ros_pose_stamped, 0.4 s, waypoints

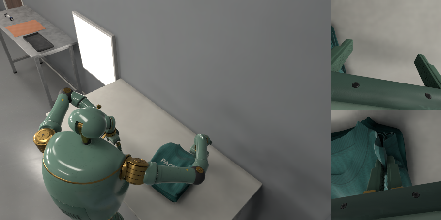R 484 -468 99, 0 0 -100, -30 -95 0, 7. L 331 41 209, 10 -5 -99, 47 88 0, 109. Base. Camera -574 -545 1496, 70 21 -68, 33 -94 5
right_pose: {position: {x: 0.4843, y: -0.4678, z: 0.0989}, orientation: {x: 0.988, y: -0.153, z: 0.002, w: 0.002}}
right_gripper: {position: 0.0068}
left_pose: {position: {x: 0.3308, y: 0.0412, z: 0.2086}, orientation: {x: 0.242, y: 0.969, z: -0.011, w: 0.054}}
left_gripper: {position: 0.1089}
base: {forward: 0.0000, left: 0.0000, turn_left: 0.000}

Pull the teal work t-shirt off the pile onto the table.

right_pose: {position: {x: 0.4839, y: -0.4674, z: 0.1012}, orientation: {x: 0.988, y: -0.153, z: 0.002, w: 0.001}}
right_gripper: {position: 0.0079}
base: {forward: 0.0000, left: 0.0000, turn_left: 0.001}
